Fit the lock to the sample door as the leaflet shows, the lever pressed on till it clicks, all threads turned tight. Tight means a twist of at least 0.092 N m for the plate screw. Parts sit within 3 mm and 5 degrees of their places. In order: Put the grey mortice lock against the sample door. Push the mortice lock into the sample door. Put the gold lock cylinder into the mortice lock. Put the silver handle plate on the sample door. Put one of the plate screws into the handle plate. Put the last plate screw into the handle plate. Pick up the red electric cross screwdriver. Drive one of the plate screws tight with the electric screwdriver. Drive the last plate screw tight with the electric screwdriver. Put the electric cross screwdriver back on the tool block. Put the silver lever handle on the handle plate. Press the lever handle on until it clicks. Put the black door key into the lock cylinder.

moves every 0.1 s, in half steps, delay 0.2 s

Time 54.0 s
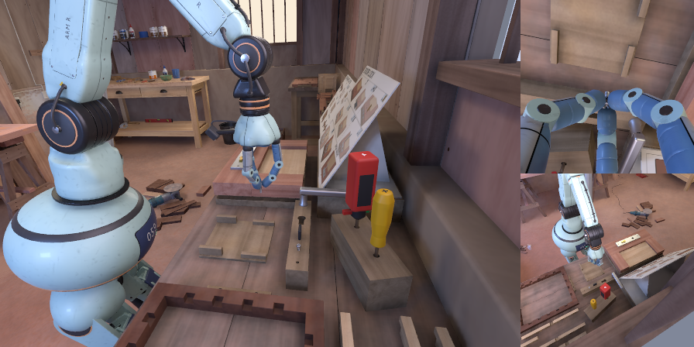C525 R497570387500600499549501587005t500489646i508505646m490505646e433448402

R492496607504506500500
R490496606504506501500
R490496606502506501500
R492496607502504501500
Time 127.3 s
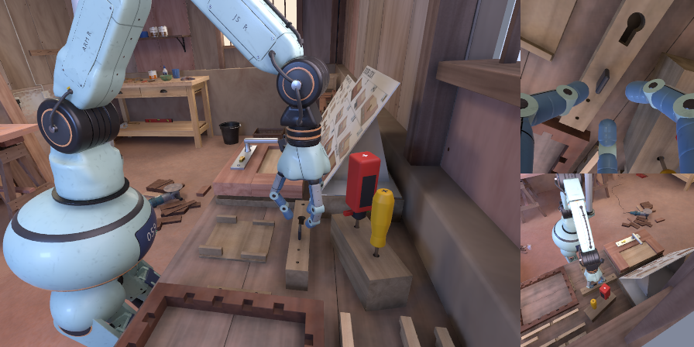C525 R518579367500600500598500482038t500473647i523514647m477513647e454461390

R500530500t500511496i487492494m513492494
R500526500t500496503i505503503m494503503
R500518500t500495503
R500510500t500493503m491505504
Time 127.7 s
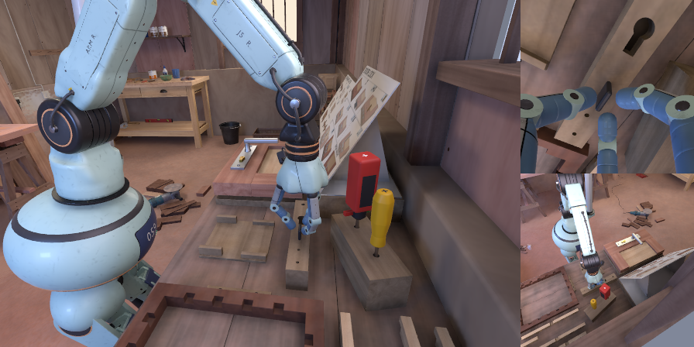C525 R517586367500600500599501483015t500482643i513508643m488507643e457464389

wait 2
Ri501500500
Rt500505500i496497500m504498500
hold
Rt500505500i495497500m505497500
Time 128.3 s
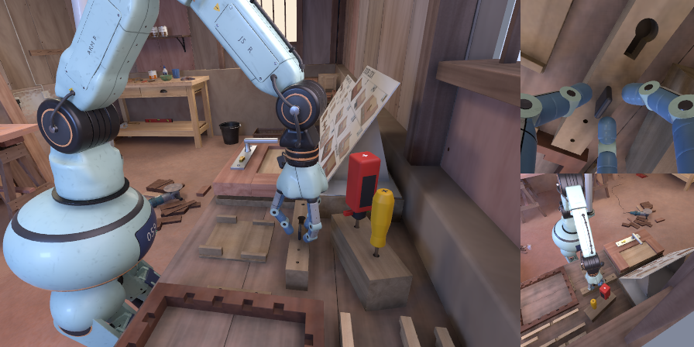C525 R517588367500600500599500483031t500476647i520512647m480512647e459465389

Rt500505500i495497500m505497500
Rt500505500i495497500m505497500
Rt500505500i495497500m505497500
Rt500505500i495497500m505497500
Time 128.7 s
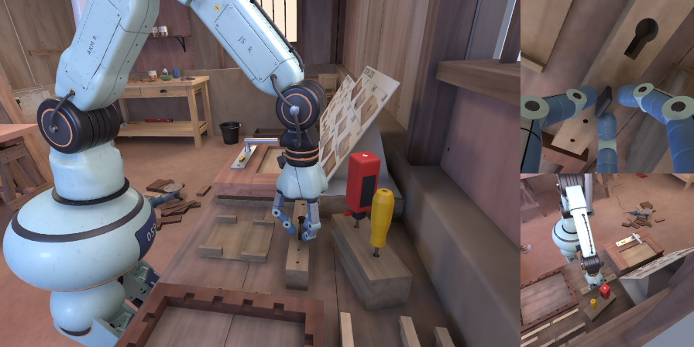C525 R517588367500600500599500483022t500481647i516509647m484509647e459465389

Rt500505500i495497500m505497500
Rt500501500i495497500m505497500
Ri500500499m506496499
Rm506496499
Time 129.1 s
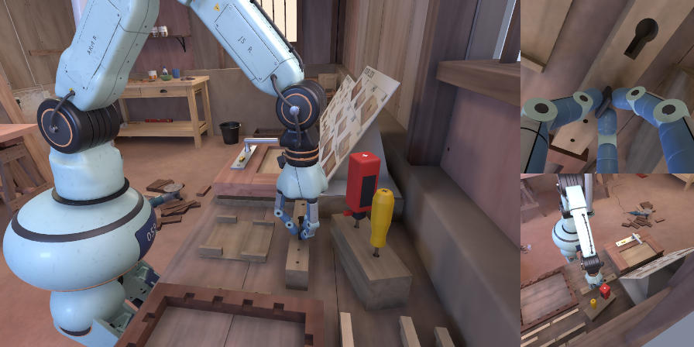C525 R517588367500600500599500483009t500487647i511506647m490506647e459465389

Rt500508497i493495496m506496496
Rt500514493i486491492m510493492
Rt500517491i482489489m513490489
R500496500i485490491
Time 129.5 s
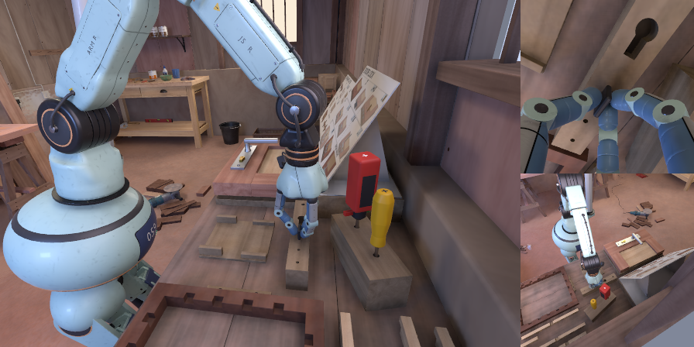C525 R517588367500600500599500483006t500486647i509506646m494505647e459465389

R500478500t500515492i487490491
R499456502t500514493
R497436507i487489491m513489490
R493428519
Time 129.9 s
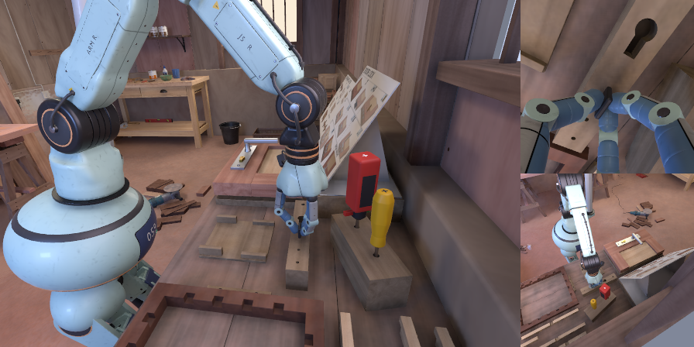C525 R517587367500600501599501483002t500488647i506505646m494505646e458464389

R484444552500498500500
R473470584
R469486599
R468492601i488489491m512489491
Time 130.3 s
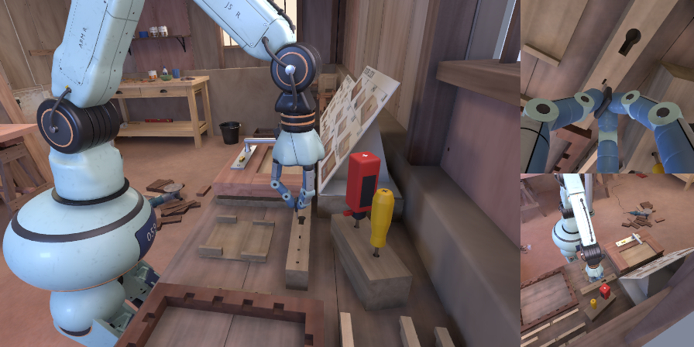C525 R516574370500600500599500483002t500488647i506505646m494504646e449457394

R467496603
R467496603
R467496603
R465496602i489488491
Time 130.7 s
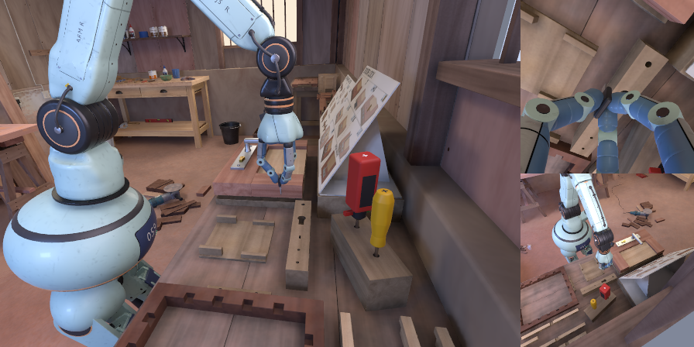C525 R508571395500600500599500484002t500488647i506504646m494504646e441452402

R465496602
R467496603t500515492m511488491
R467496603
R468496601
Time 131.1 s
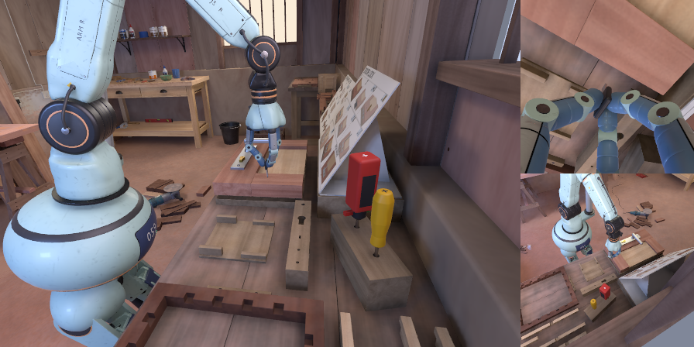C525 R502570415500600499599500484002t500488647i506504646m494504646e436449409

R469496598
R472496592
R474496582
R478498571
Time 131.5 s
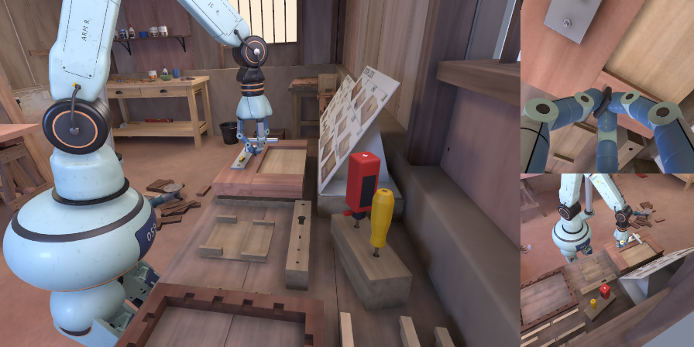C525 R495569437500600499599499484002t500487647i506504646m494504646e433449414

R482500562i490487491m510488491
R484504550
R490514530
R497520514502502501500
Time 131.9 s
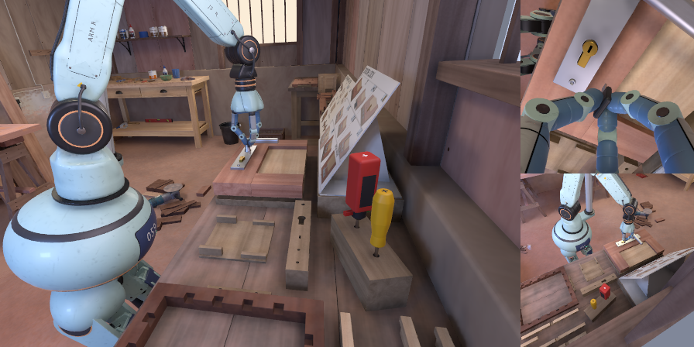C525 R489568456500600499599500484002t500487647i506504646m494504646e433449419

R500514504
R500506500
Rt500516492i491487492m509488493
hold
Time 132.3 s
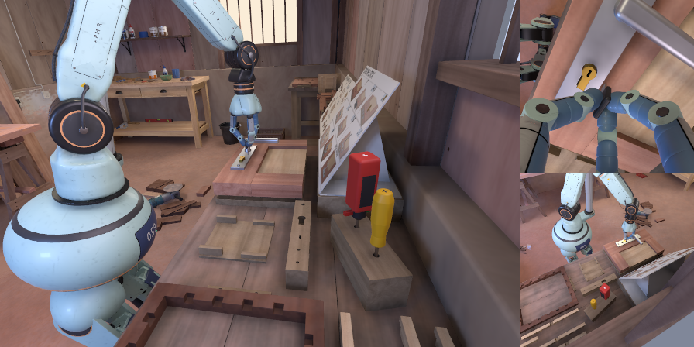C525 R487571460500600500599500483002t500487647i506504646m494503646e435451421

hold
R490500503502498505500
R479502504503496510500
R478504502
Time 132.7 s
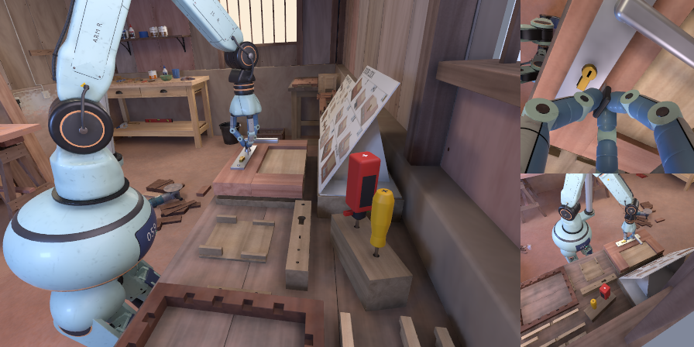C525 R487571460500600500599500483002t500487647i506503646m494503646e435451421

R482504501501498503500
R491504501
R497504501
R500506500
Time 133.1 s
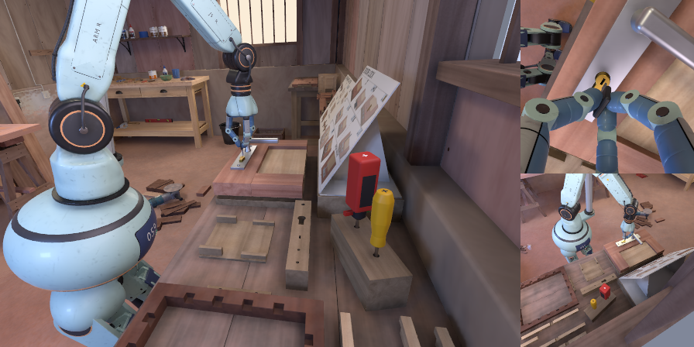C525 R483572461496600501599505485002t500487647i506503646m494503646e434450421

R500506500
R500504500t499517491i492487492m508488492
R500504500
R500506500
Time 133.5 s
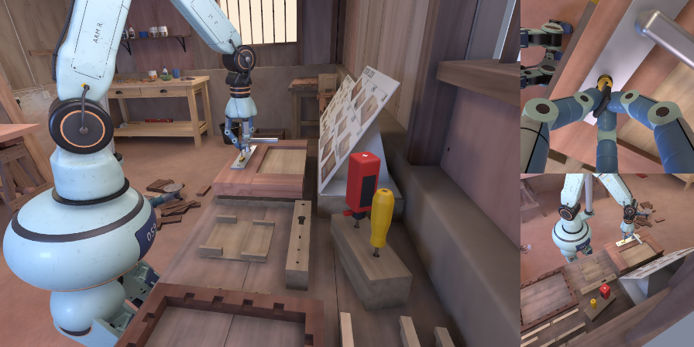C525 R483573461495600501599505485002t500487647i506503646m494503646e435451421

R500506500
R500504500
hold
hold
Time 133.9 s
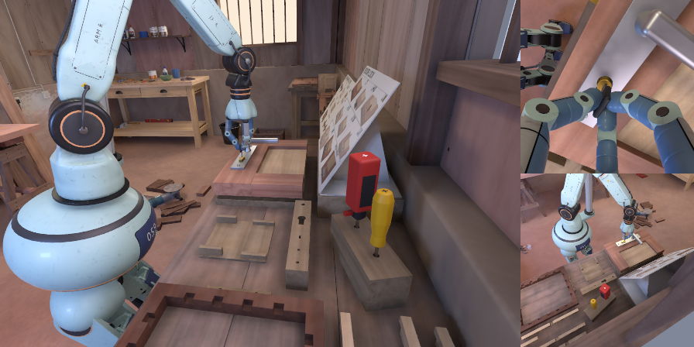C525 R483574461495600501599505485002t500487647i506503646m494503646e436451422

R500508500
R500514500
R500516500
R500516500
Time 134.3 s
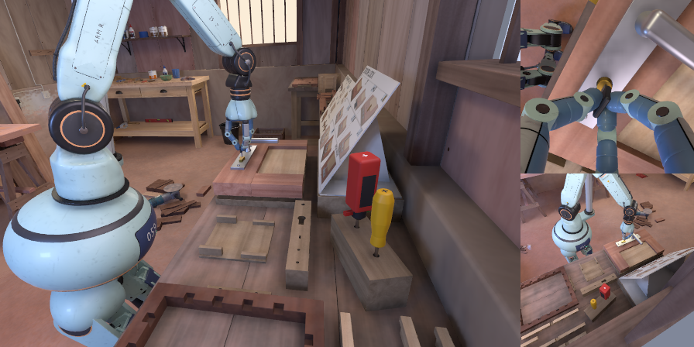C525 R483575461495600501599505485002t500487647i506503646m494503646e436451422

R500512500
R500508500
R500506500
R500504500
